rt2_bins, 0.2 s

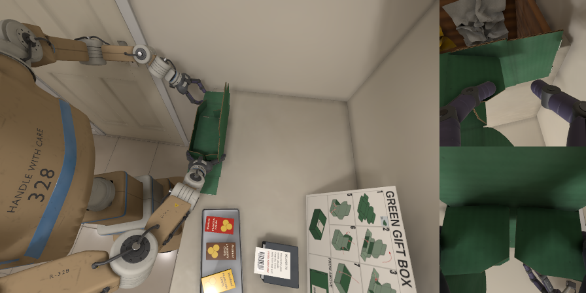R 437 112 873, 22 71 -67, -96 29 0, 126, tips 0 -80 142, 0 78 143. L 461 398 908, 62 -9 -78, 36 92 18, 39, tips 0 29 146, 0 -27 147. Base. Camera 475 -223 1670, 3 41 -91, 99 -16 -4

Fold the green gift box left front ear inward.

0 128 128 128 128 128 128 0 128 128 128 128 128 128 139 110 128 128 128 128 174 128 128 128 128 127 128 128 128 128
